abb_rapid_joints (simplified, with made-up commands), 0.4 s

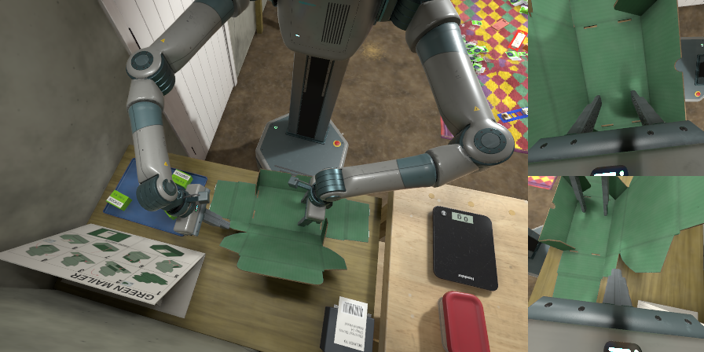R joints 82 24 -89 58 -69 74 -69, 745 -106 97, -9 45 -89, 99 15 -2, 0. L joints 80 33 -99 99 -98 68 -15, 605 112 16, 2 -16 -99, -99 -14 0, 70. Torso joints 727. Base. Camera 897 99 896, -39 -16 -91, -32 95 -3
T_ROB_R: MoveAbsJ [82.0,24.0,-89.1,58.0,-68.9,74.3,-69.1], v10, fine, tool0;
T_ROB_R: g_MoveTo 0.0;
T_ROB_L: MoveAbsJ [80.1,32.8,-98.8,98.5,-98.3,68.2,-15.1], v10, fine, tool0;
T_ROB_L: g_MoveTo 69.7;
Set_torso [726.9];
Set_base [0.0,0.0,0.0];

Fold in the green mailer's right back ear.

T_ROB_R: MoveAbsJ [77.5,16.7,-88.9,44.7,-69.8,72.6,-76.6], v200, fine, tool0;
T_ROB_L: MoveAbsJ [79.0,32.7,-99.2,98.3,-99.2,67.0,-15.1], v20, fine, tool0;
T_ROB_L: g_MoveTo 69.8;
Set_torso [725.9];
